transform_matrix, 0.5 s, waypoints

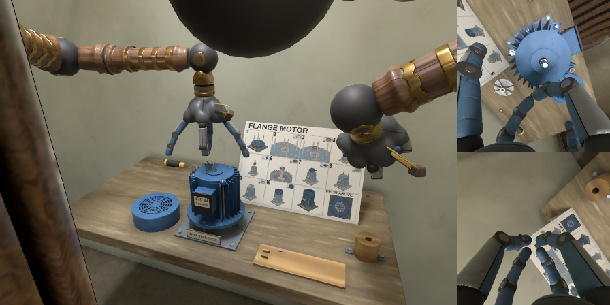R 580 -413 288, 78 -26 -57, 12 95 -27, 19, tips 0 -19 179, 19 0 178, 0 19 178, -20 0 178. L 582 56 227, -1 1 -100, -95 -30 0, 3, tips 0 11 163, 121 0 175, 0 -12 163, -121 0 174. Base. Camera -138 -316 569, 85 35 -39, 37 -93 -2
right matrix: -0.618 0.122 0.777 0.580 -0.142 0.954 -0.263 -0.413 -0.773 -0.273 -0.572 0.288; gripper: 0.019; thumb: 0.000 -0.019 0.179; index: 0.019 0.000 0.178; middle: 0.000 0.019 0.178; ring: -0.020 0.000 0.178
left matrix: 0.301 -0.954 -0.008 0.582 -0.954 -0.301 0.010 0.056 -0.012 0.005 -1.000 0.227; gripper: 0.003; thumb: 0.000 0.011 0.163; index: 0.121 0.000 0.175; middle: 0.000 -0.012 0.163; ring: -0.121 0.000 0.174
base: 0.000 0.000 0.000

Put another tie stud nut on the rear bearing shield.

right matrix: -0.617 0.121 0.777 0.579 -0.143 0.954 -0.263 -0.412 -0.774 -0.274 -0.571 0.288
left matrix: 0.300 -0.954 0.000 0.582 -0.954 -0.300 0.004 0.057 -0.004 -0.002 -1.000 0.221; gripper: 0.000; thumb: 0.000 0.007 0.160; index: 0.121 0.000 0.174; middle: -0.001 -0.008 0.159
base: 0.000 0.000 -0.001
